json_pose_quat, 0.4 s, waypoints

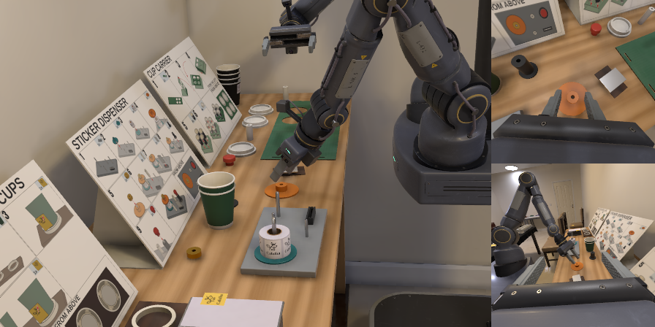R 450 -115 1074, -2 99 -15, 100 2 -3, 110. L 437 178 853, 52 -30 -80, -50 -87 0, 44. Base. Camera 237 1505 1444, 19 -90 -39, -98 -18 -7
{"right": {"position": [0.450, -0.115, 1.074], "rotation": [0.473, -0.539, -0.535, -0.447], "gripper": 0.110}, "left": {"position": [0.437, 0.178, 0.853], "rotation": [0.084, 0.916, -0.245, 0.306], "gripper": 0.044}, "base": [0.000, 0.000, 0.000]}

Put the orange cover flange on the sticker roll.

{"right": {"rotation": [0.473, -0.539, -0.535, -0.448]}, "left": {"position": [0.443, 0.175, 0.825]}}
